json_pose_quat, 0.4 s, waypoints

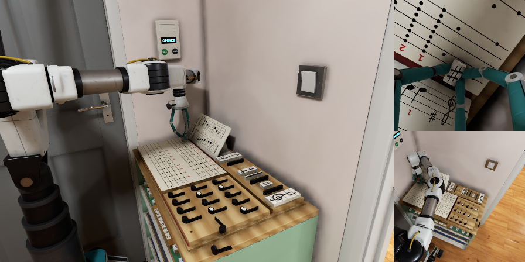R 594 204 834, 1 -2 -100, -6 100 -2, 14, tips 0 -22 199, 6 6 197, -7 6 197. Base. Camera 280 -841 1249, 33 88 -34, 93 -37 -5
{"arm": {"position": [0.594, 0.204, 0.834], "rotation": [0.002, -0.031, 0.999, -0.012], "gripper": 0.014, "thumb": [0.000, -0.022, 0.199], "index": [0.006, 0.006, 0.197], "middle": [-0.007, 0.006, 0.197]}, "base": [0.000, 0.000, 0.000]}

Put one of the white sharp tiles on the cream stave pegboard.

{"arm": {"position": [0.594, 0.205, 0.821], "gripper": 0.000, "thumb": [0.000, 0.001, 0.191], "index": [0.007, -0.008, 0.195], "middle": [-0.008, -0.007, 0.195]}}
